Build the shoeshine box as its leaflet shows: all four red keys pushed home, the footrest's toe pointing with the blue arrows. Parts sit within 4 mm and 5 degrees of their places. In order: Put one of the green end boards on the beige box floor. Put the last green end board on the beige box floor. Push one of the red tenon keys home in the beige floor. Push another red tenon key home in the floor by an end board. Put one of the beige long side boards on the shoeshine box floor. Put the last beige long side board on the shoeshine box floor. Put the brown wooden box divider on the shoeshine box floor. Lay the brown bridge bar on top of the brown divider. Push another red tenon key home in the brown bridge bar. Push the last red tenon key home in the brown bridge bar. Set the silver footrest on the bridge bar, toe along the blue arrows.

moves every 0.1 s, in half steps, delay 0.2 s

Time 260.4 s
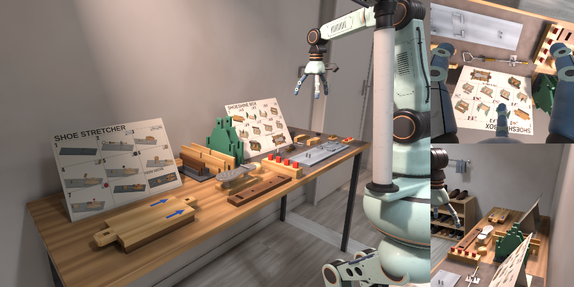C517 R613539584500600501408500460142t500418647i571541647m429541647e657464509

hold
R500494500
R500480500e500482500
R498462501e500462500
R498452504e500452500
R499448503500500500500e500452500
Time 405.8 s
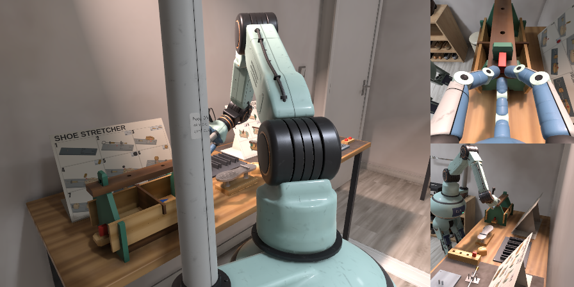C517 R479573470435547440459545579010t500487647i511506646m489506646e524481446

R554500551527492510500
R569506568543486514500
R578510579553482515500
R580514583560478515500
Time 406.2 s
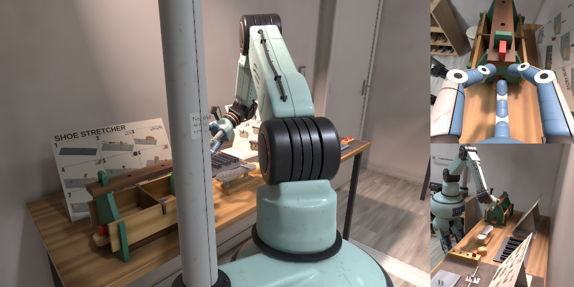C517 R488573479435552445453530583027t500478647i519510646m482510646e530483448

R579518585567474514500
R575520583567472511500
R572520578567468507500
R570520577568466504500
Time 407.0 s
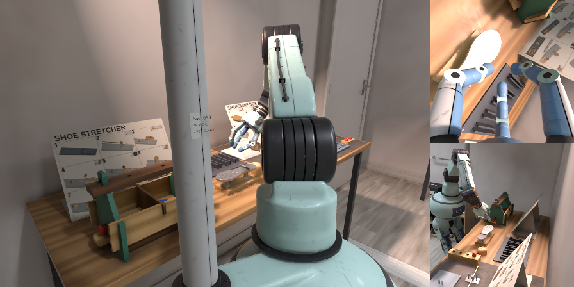C517 R521582515443580481422453541029t500477647i520511646m481511646e544490452

R566528575561458485500
R566528575560456483500
R571532579558454479500
R573536582556454476500
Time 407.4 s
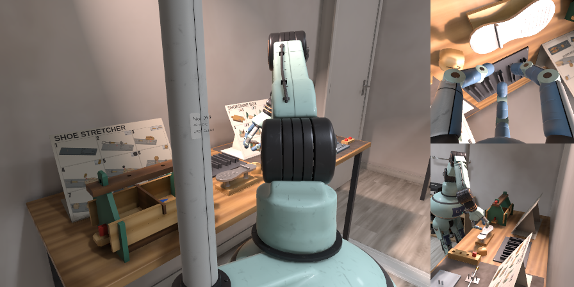C517 R536587532452588503412453491029t500477647i520511646m481511646e548495454

R574540581552458474500
R572542578546462472500
R560536565537468476500
R545530548528476481500
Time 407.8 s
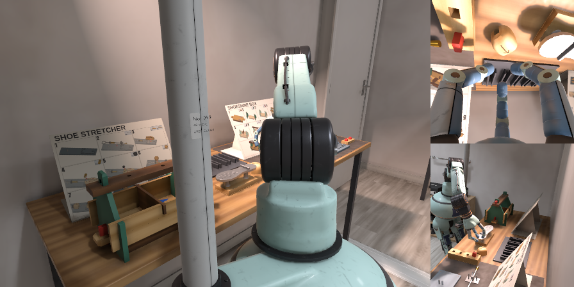C517 R553595549464590523417480447029t500477647i520511646m481511646e554507458

R523518526516488488500
hold
R498500501
hold
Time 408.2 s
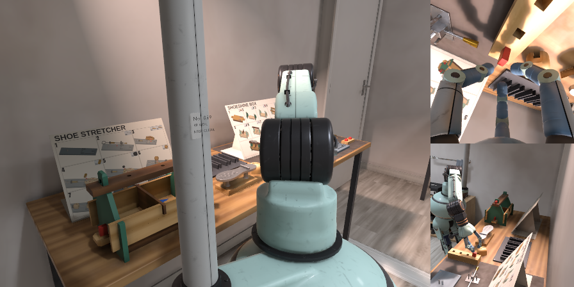C517 R561600558470590533425500434029t500477647i520511646m481511646e556514459

hold
hold
R498500501
R499500503
hold
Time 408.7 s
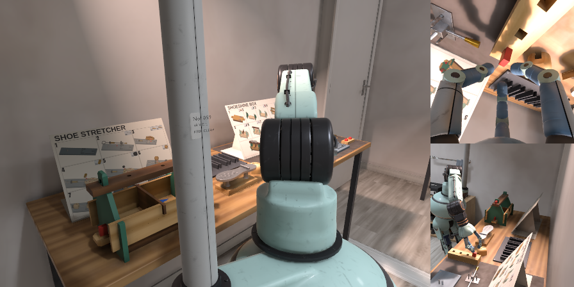C517 R561600558471590533425500434029t500477647i520511646m481511646e556513459

hold
hold
R498522497501498497500
R497542495
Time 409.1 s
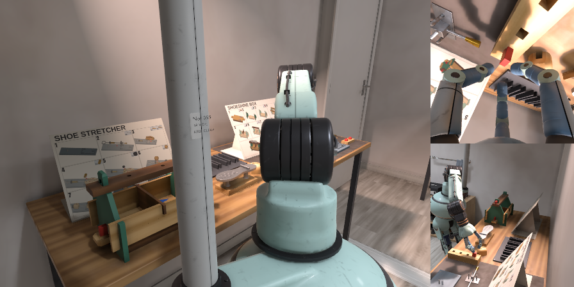C517 R561600558471590533425500434029t500477647i520511646m481511646e556514459

R501542497499500498500
R502534499
R502518499
hold
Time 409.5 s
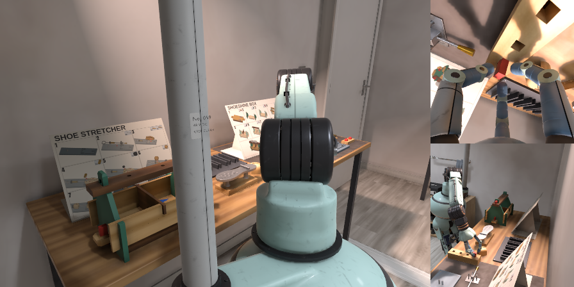C517 R561609558472590533425501433029t500477647i520511646m481511646e556518460

R500502500
Rt500505500i498499501m504498500
hold
Rt500505500
Rt500505500i498498501m504498500
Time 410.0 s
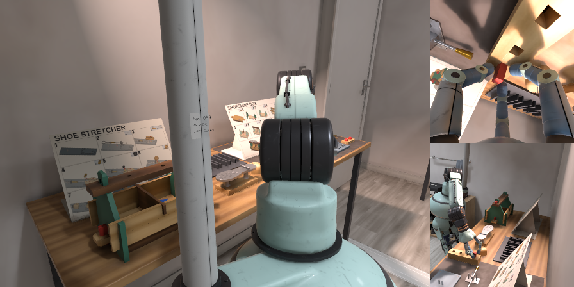C517 R561609557472590533425501433025t500479647i517510646m482510646e556518460

Rt500505500i497498501m504498500
Rt500501500
Rt500505498i496497498m505497498
Rt500515492i485490490m516490490
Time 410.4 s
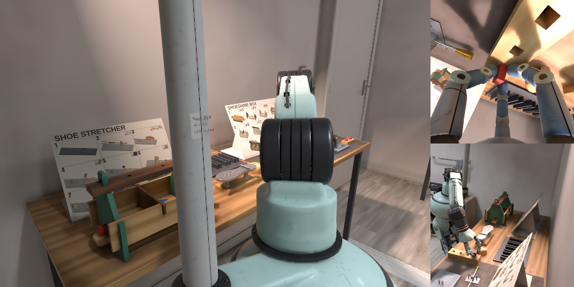C517 R561609557472590533425501433017t500484647i514509647m486509647e556518460

Rt500524486i475485481m525484481
Rt500521489i482487487m517486487
R500496500t500519489i490488492m509488492
R498476501t500518490i488489490m512489490
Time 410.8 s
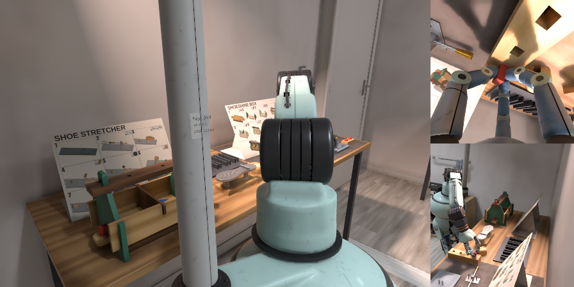C517 R561610557472590533425501433006t500485646i506507643m495508643e556518460

R497454502
R497444502
R497450502
R498472501
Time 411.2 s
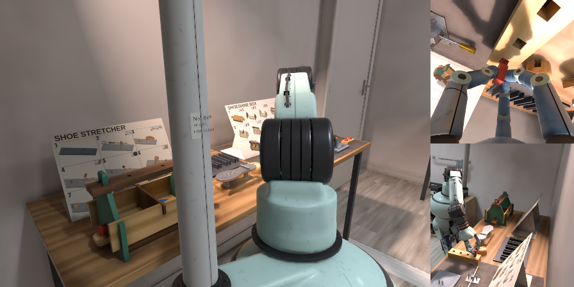C517 R560603558472590533425501434006t500485646i506507643m495508643e555513459

hold
R500500500
hold
R496496498500498500500
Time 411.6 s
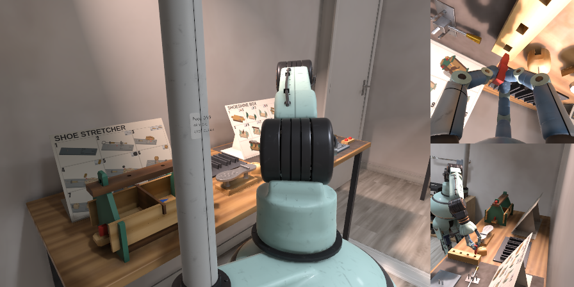C517 R560598558472590533425501433006t500485646i506507643m495508643e555511459

R478482490501498497500
R454462478502496496500
R432444464506494494500t500519490i486488489m514488489
R413438452507494491500
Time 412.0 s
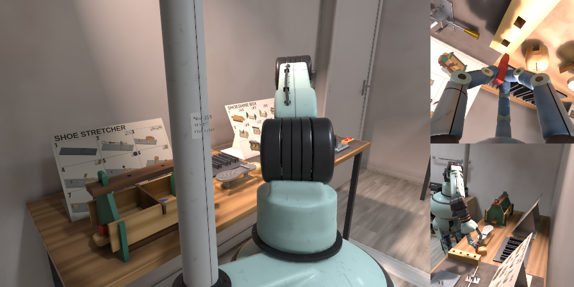C517 R555593556473590533427503432006t500485646i506507643m495508643e551504457

R408438443505492490500t500521488i484487487m516486487
R408444441504492488500t500523486i481485484m519485484
R408448436504490488500t500524485i480484482m520484482
R410452431506488487500
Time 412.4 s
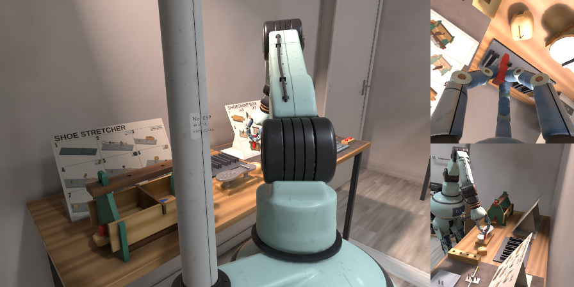C517 R535580545478590537431512429006t500485646i506507643m495508643e539480446

R410458428508488486500i480484483
R408460424507488484500t500522487i483486485m517485485
R409464422507486480500t500523487i481485484m518485484
R411468421508484479500t500524486i480484483m519484483
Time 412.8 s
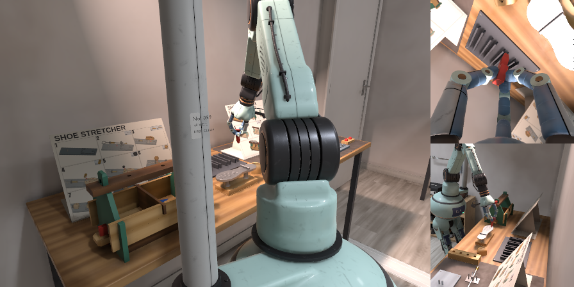C517 R515570529484590541439524424006t500486646i506508643m495508643e527465431

R412472420507482477500t500519490i486488489m514487489
R417474419508482474500t500517491i488489490m512488490
R417474419509480472500t500519489i485487488m514487488
R418478418509480469500t500522487i483486485m517485485
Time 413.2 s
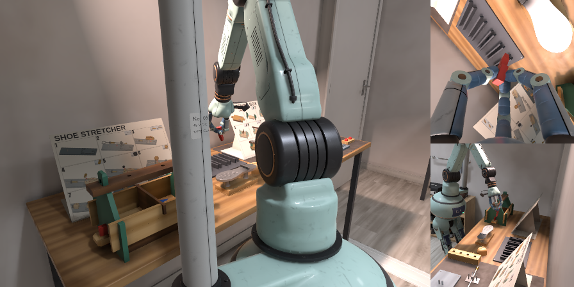C517 R496563511495589546456539419006t500485646i506508643m495508643e519455415

R417480417508480467500t500517491i488489491m512488491
R415480413508476463500t500520489i485487488m514487488
R417484412507476461500t500522487i483486485m517485485
R416486410506476459500t500524485i480484482m520484482
